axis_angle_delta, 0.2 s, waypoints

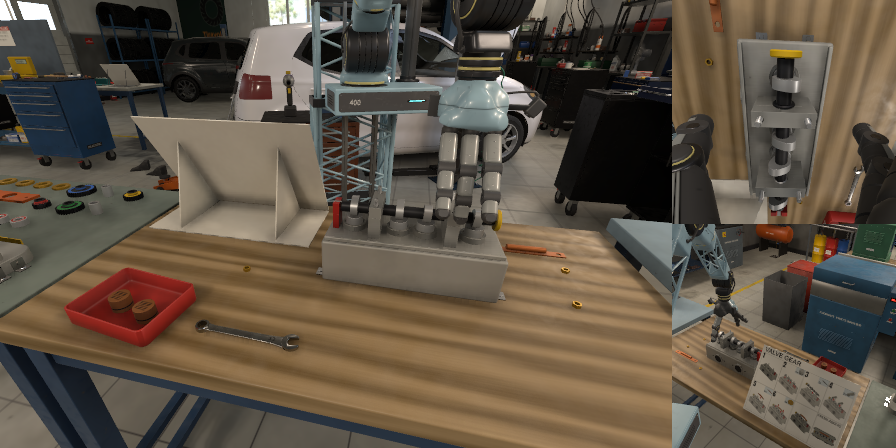R 740 -10 183, 1 -1 -100, 91 -41 1, 152, tips 0 -92 176, 30 125 157, 0 90 178, -30 122 159. Base. Camera 1221 -312 394, -87 16 -47, 18 98 0

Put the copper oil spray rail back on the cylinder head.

position: 0.0 0.0 0.3; gripper: 15.1; thumb: 0.0 0.5 0.0; index: 0.0 0.0 0.0; middle: 0.0 -0.5 0.0; ring: 0.0 0.2 -0.2
base: 0.0 0.0 0.0
